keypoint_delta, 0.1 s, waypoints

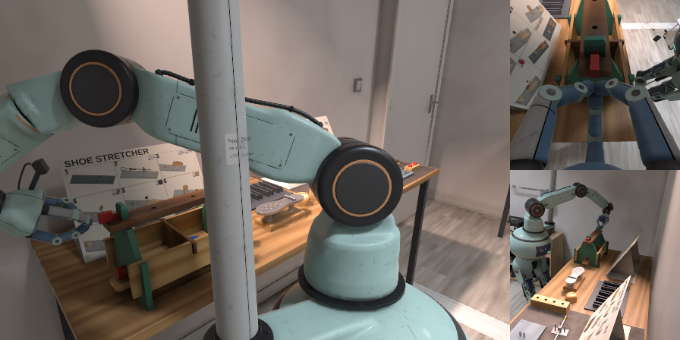R -359 305 614, 65 50 57, 38 44 -81, 0, tips 0 -8 144, 6 3 143, -7 4 143. Base. Camera 510, 0 30 95, 100 1 0

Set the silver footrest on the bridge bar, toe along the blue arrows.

R501499501499502500499502500t500504498i494497497m505497497 B500500500
